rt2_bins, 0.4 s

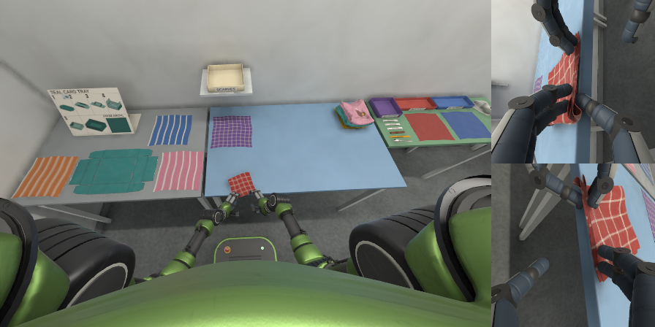R 390 -55 753, 56 51 -65, 76 -2 64, 62, tips 0 -40 145, 12 39 146, -12 39 146. L 405 33 774, 77 -53 -36, -42 1 -91, 2, tips 0 10 145, 12 -10 146, -12 -9 146. Base. Camera 96 -3 1733, 48 -2 -88, -4 -100 0

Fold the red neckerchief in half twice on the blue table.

0 128 128 132 128 128 128 136 128 128 128 128 128 128 128 128 128 128 128 128 128 128 128 252 128 128 128 128 128 128 128 128 128 128 128 128
